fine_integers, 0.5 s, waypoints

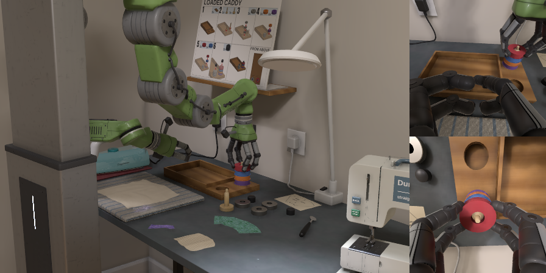R 564 -92 86, 0 0 -100, 14 99 0, 38, tips 19 -27 146, 18 27 146, -18 26 146, -18 -26 146. L 428 40 129, 89 -8 -44, -9 -100 0, 0, tips 0 0 147, 18 -11 108, -18 -11 108, -18 11 108. Base. Camera -906 -1354 665, 69 68 -24, 70 -71 0
56372,-9247,8567,2237,31305,56,3768,1866,-2661,14630,1842,2707,14643,-1842,2568,14593,-1842,-2591,14594,42822,3959,12887,26271,-1155,16376,0,-11,5,14688,1842,-1124,10802,-1842,-1133,10823,-1842,1132,10843,0,0,0

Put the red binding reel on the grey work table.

56333,-9252,11938,2227,31290,59,2257,1874,-1606,14328,1842,1151,14191,-1842,1307,14236,-1842,-1235,14240,42800,3961,12895,26274,-1161,16380,0,-18,101,14711,1842,-1111,10787,-1842,-1155,10850,-1842,1158,10848,-8,-7,0
